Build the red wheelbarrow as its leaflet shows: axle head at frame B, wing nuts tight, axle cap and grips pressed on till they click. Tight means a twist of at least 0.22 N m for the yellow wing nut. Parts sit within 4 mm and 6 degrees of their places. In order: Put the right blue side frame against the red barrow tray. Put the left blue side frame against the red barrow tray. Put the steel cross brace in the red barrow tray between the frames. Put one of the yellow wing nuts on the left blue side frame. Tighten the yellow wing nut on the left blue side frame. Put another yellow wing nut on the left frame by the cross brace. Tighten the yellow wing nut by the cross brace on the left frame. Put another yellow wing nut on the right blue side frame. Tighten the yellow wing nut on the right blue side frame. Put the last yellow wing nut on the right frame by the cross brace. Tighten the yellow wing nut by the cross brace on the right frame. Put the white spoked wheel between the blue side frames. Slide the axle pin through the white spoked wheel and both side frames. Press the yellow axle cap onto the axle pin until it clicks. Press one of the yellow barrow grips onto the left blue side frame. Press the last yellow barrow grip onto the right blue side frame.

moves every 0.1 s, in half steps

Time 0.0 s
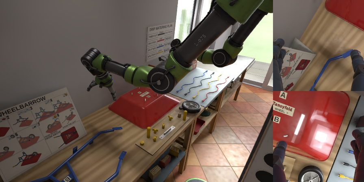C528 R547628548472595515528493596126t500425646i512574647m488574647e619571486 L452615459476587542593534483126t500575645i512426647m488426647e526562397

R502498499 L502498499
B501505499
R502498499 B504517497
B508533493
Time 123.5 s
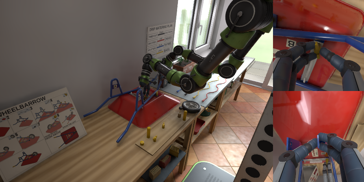C528 R547636559476593471576500435000t500493644i512507646m488506646e644600515 L511646506501600500452500412004t500510645i512487646m488492646e570593452

hold
L502498499501504502500t500471482
L502498499501516502500
L502496499501530502500
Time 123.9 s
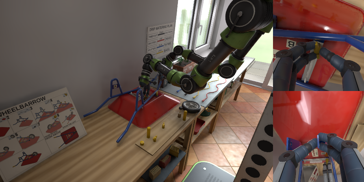C528 R547636559476593471576500435000t500493644i512507646m488506646e644600515 L511646506500600500449500414004t500510644i512487646m488492646e571593451

L502496499500542500500t500473484i500524489m500523488
L502498499500548500500t500479488i500519491m500519490
L502498499500550500500t500477487i500521491m500520490
L502498499500552500500t500474485i500523489m500523488
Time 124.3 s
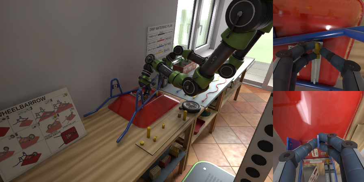C528 R547636559476593471576500435000t500493644i512507646m488506646e644600515 L511646506501600500429501429004t500510644i512487646m488492646e573595448

L502496499500552500500t500476487i500521491m500520490
L502496499500552500500t500474484i500523489m500522488
L502498499501552502500t500471482i500525487m500524486
L502498499501552502500
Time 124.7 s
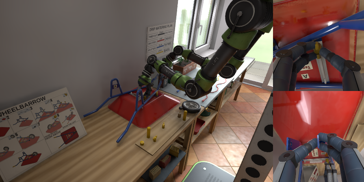C528 R547636559476593471576500435000t500493644i512507646m488506646e644600516 L511646506501600500413501451004t500510644i512487646m488492646e576597445

L502496499501550502500
L502496499501550502500
L502496499500550500500
L502496499500552500500
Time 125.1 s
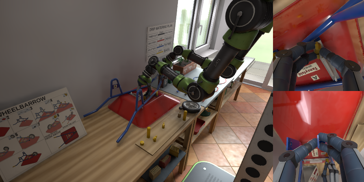C528 R547636559476593471576500435000t500493644i512507646m488506646e644600516 L511646507501600500403500476004t500510644i512487646m488492646e578599441

L502496499500552500500
L504496498501552502500
L504496498501552502500
L504496498501552502500
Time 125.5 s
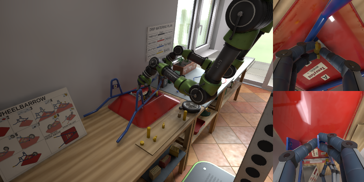C528 R547636559476593471576500435000t500493644i512507646m488506646e644600515 L511646507500600500400500504004t500510644i512487646m488493646e580600438

L502496499500550500500
L504496498500550500500
L504496498500552500500
L504496498501552502500
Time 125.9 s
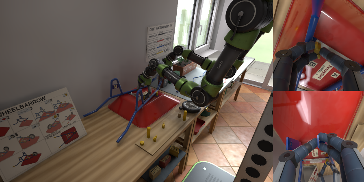C528 R547636559476593471576500435000t500493644i512507646m488506646e644600515 L511646507500600499405500530004t500510644i512486646m488493646e581601435

L504496498501552502500
L503496496500552500500i500527486m500522487
L501496497500552500500
L501496497500550500500
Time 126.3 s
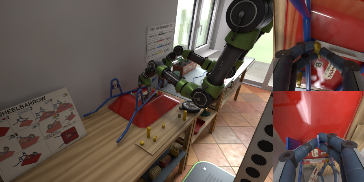C528 R547636559476593471576500435000t500493644i512507646m488506646e644600515 L511646507500600499416500555004t500510644i512486646m488494646e582602432

L501496497502536499500
L501496497502522499500
hold
hold
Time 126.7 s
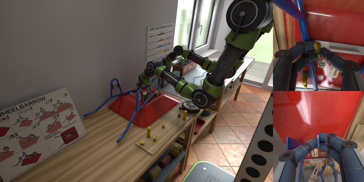C528 R547636559476593471576500435000t500493644i512507646m488506646e644600515 L511646507500600500424500564004t500510644i512485647m488494646e582602432

Li500529485m500521488
hold
Lt500478488i500523490m500516492
Lt500492497i500508498m500506498
Lt500501500i500499500m500499500
Lt500502500i500498500m500498500
Lt500503499i500497499m500497499
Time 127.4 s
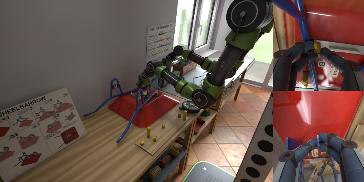C528 R547636559476593471576500435000t500493644i512507646m488506646e644600516 L511646507500600500424500565008t500513645i512483647m488492646e582602432

Lt500503499i500497499m500496499
Lt500509500i500492499m500486500
Lt500508501i500493500m500484501
Li500497500m500488501
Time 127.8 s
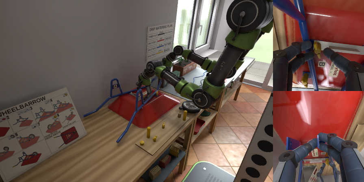C528 R547636559476593471576500435000t500493644i512507646m488506646e644600516 L511646507500600500424500565024t500520645i512477646m488482646e582602432

Li500502501m500496501
Li500503500m500501500
Li500502500
Lt500501500
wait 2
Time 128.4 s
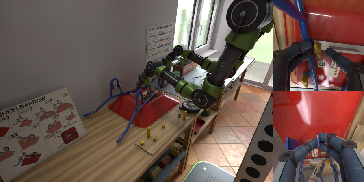C528 R547636559476593471576500435000t500493644i512507646m488506646e644600516 L511646507500600500424500565027t500523645i512478647m488478646e582602432

R502500499 L503482501500498500500
R502502499 L504464503502496499500
R502504499 L504444505504494498500
R502508499 L511436499505488497500
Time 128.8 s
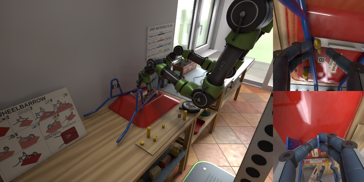C528 R547636559476593471576500435000t500493644i512507646m488506646e644600516 L512641507501600501423500563028t500523645i512478647m488478646e582602432

R502510499 L528438475509478500500
R502512499 L553450448513468505500
L584474420519462511500
L603494404522460514500
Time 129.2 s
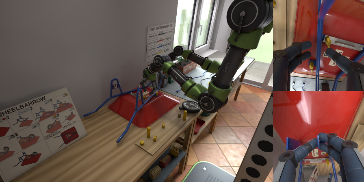C528 R547636559476593471576500435000t500493644i512507645m488506646e644600516 L520634500497600509414493550028t500523645i512478647m488478646e588603426

L610514392526460512500
L603530386528460507500
L585552382529456500500
L566570378529452491500
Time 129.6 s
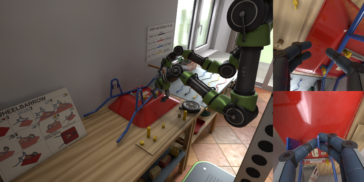C528 R547636559476593471576500435000t500493644i512507645m488506646e644600516 L534637485490597520406484531028t500523645i512478647m488478646e607603402

L545586381528446484500
L532594385525444479500
L523592400521444479500
L517580414517450481500
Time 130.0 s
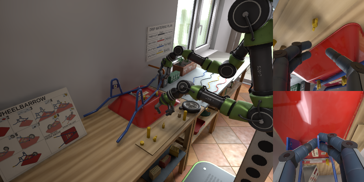C528 R547636559476593472576500435000t500493644i512507645m488506646e644599516 L539651467492595532400492501028t500523645i512478647m488478646e623597389

L515560433513458485500
L514540451510470489500
L510522471505482493500
L506510484503490496500
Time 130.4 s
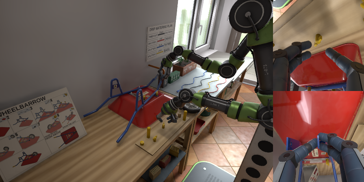C528 R547636559476593472576500435000t500493644i512507645m488506646e644599516 L542659458493593537402500481028t500523645i512478647m488478646e630594389

hold
hold
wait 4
L499500503
hold
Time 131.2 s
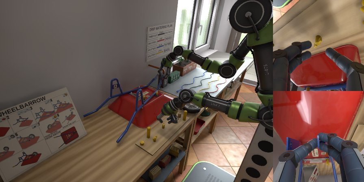C528 R547636559476593472576500435000t500493644i512507645m488506646e644599516 L542659458492593537402500479028t500523645i512478647m488478646e631594389

L499500503
hold
hold
L500516509500498500500
L499532516500496500500
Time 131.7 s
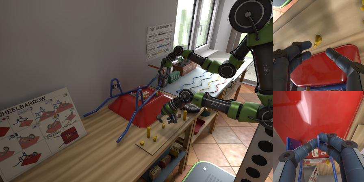C528 R547636559476593472576500435000t500493644i512507645m488506646e644599516 L542660458492593536402500479028t500523645i512478647m488478646e630594389

L498548523500494500500
L498554523
L497550521
L497542517
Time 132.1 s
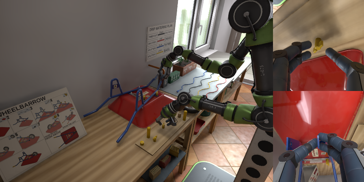C528 R547636559476593472576500435000t500493644i512507645m488506646e644599516 L541667461491593536403500477028t500523645i512478647m488478646e625596389

L499528512
hold
hold
hold
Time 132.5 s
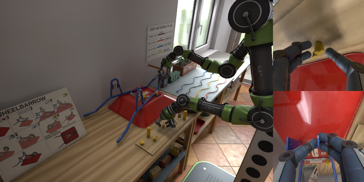C528 R547636559476593472576500435000t500493644i512507645m488506646e644599516 L541671463491593536403500477028t500523645i512478647m488478646e624597390

hold
Lt500496500i500505500m500505500
hold
Lt500496500i500505500
Lt500496500i500505500m500505500
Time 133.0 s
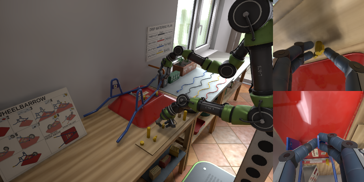C528 R547636559476593472576500435000t500493644i512507645m488506646e644599516 L541671463491593536403500477019t500519645i512483647m488483646e624597390

Lt500496500i500505500m500505500
Lt500496500i500505500
Lt500496500i500505500m500505500
Lt500496500i500505500m500505500
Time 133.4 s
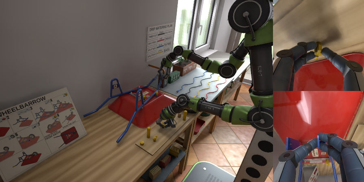C528 R547636559476593472576500435000t500493644i512507645m488506646e644599516 L541671463491593536403500477010t500515645i512489647m488487647e624597390

Lt500498500i500505500m500502500
Lt500501500i500505500m500499500
Lt500499500i500501500m500502500
Lt500493497i500504498m500507498
